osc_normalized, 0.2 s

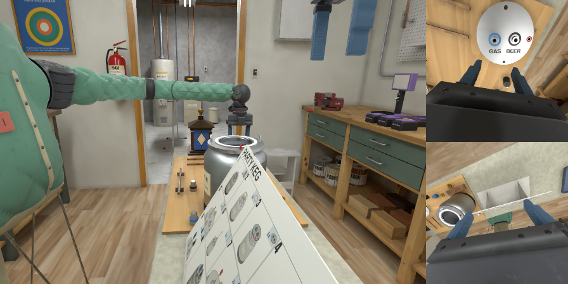R 766 -120 1223, 0 0 -100, 0 -100 0, 110. L 693 565 896, 0 -1 -100, 99 16 -1, 66. Base. Camera 598 -499 1189, -2 96 -27, 100 2 1

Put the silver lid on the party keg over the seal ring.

[0.000, 0.000, 0.000, 0.000, 0.000, 0.000, -1.00, 0.010, 0.115, -0.080, 0.012, 0.000, 0.152, -0.52, 0.000, 0.000, 0.000]
